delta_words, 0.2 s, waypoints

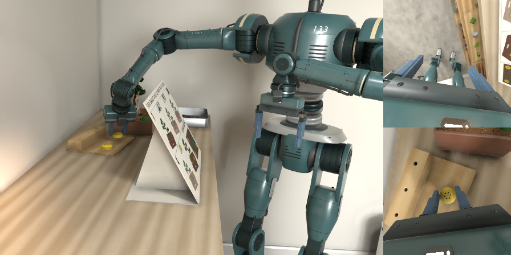R -260 411 1381, -19 87 46, 93 0 37, 39. L 258 298 1021, 0 100 0, -81 0 59, 110. Base. Camera 1317, 1 26 96, 100 -5 0

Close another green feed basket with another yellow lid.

R right 9 up 22 away 17 ccw 8 close 3 L right 0
